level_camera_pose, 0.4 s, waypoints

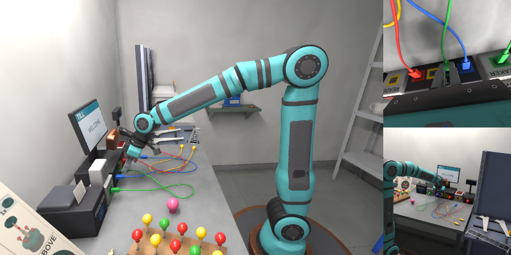R -262 437 699, -45 89 -4, 12 2 -99, 11. Camera 1249, 1 34 94, 100 -3 0
R435609425455589496512502401011

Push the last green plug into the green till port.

R431609424452588496512502401000
